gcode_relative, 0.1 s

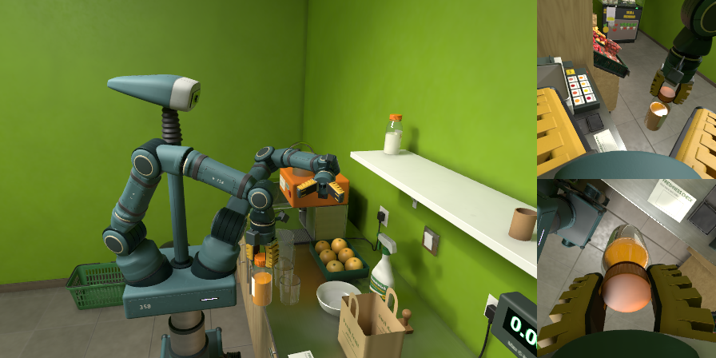R 363 247 1262, -1 -1 -100, 73 68 -1, 38. L 259 445 1396, 86 -46 -22, -47 -88 0, 87. Camera 1217 90 1808, -92 19 -33, 19 98 1

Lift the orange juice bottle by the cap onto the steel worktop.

T1 G91 G1 X-3.7 Y11.6 Z-14.7 A0.2 B0.0 C0.5 S28.6
T2 G91 G1 X-14.5 Y17.8 Z14.4 A0.4 B0.7 C5.0 S87.2
